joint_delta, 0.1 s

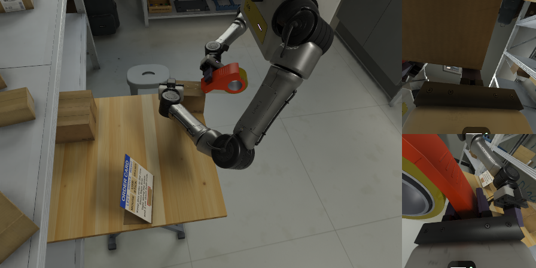R joints -25 29 -35 123 103 -32 48, 201 -16 267, 25 97 -1, 79 -20 57, 30. L joints 35 30 -76 97 115 -36 -82, 357 -50 234, -20 -93 -30, 98 -21 0, 0. Torso joints 235. Base. Camera 485 826 1079, -18 -57 -80, -98 21 7

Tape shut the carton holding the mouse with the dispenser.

R475483513491510480384470 L500501496499496502503500 B500500500
